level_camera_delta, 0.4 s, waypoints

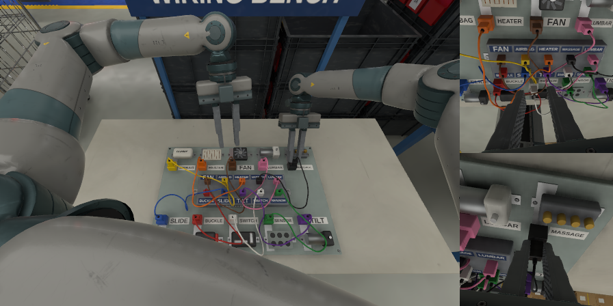R 238 593 353, 1 80 -61, 100 0 1, 19. L -3 426 310, 8 88 -46, 98 0 18, 33. Base. Head 19 57. Camera 644, 0 84 54, 100 0 0

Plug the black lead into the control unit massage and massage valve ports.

R500498501500501501514 L500500500 B500500500
